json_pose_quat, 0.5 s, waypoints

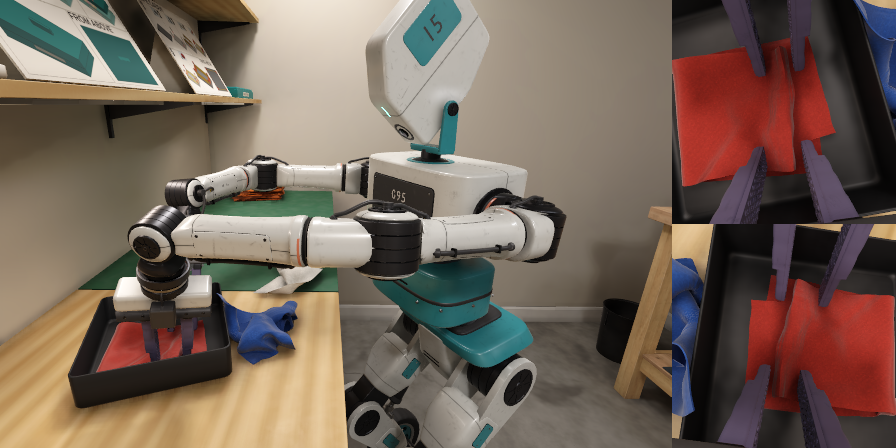R 590 -85 25, 15 35 -92, 98 -20 8, 30. L 619 15 25, 2 -29 -96, -98 20 -8, 38. Base. Camera 631 612 443, -45 -84 -31, -88 47 2
{"right": {"position": [0.590, -0.085, 0.025], "rotation": [0.091, -0.756, -0.624, -0.174], "gripper": 0.030}, "left": {"position": [0.619, 0.015, 0.025], "rotation": [0.083, 0.620, -0.771, 0.119], "gripper": 0.038}, "base": [0.000, 0.000, 0.000]}

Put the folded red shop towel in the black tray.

{"right": {"position": [0.592, -0.085, 0.024], "rotation": [0.120, -0.761, -0.619, -0.149]}, "left": {"position": [0.622, 0.014, 0.024], "rotation": [0.107, 0.627, -0.766, 0.091]}}
